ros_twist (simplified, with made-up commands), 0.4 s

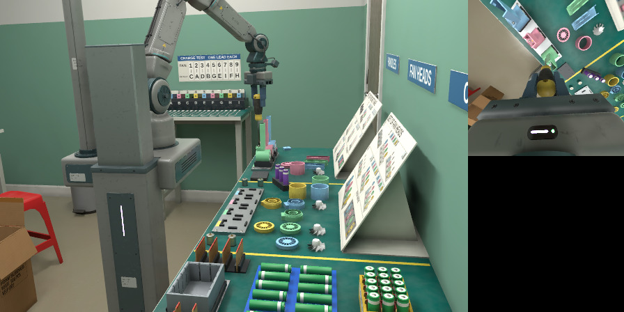R 425 -295 1055, 1 -1 -100, -61 -79 0, 31. Base. Camera -1285 -549 1285, 95 20 -24, 20 -98 -4

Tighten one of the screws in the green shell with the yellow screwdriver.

twist: {linear: {x: -0.008, y: -0.005, z: 0.000}, angular: {x: 0.00, y: 0.00, z: -2.14}}
gripper: {position: 0.000}
cmd_vel: {linear: {x: 0.000, y: 0.000}, angular: {z: 0.000}}
